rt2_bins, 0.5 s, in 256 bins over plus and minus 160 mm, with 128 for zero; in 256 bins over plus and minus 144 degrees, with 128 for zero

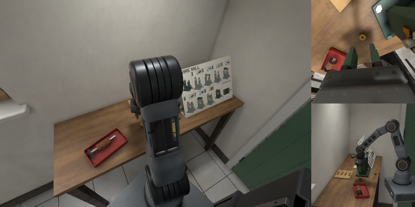R 386 -172 863, -1 0 -100, -67 -74 0, 34. Base. Head -45 46. Camera -4 109 1443, 49 -49 -72, -71 -70 0

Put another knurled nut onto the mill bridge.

0 128 129 106 128 128 146 163 128 128 128 128 128
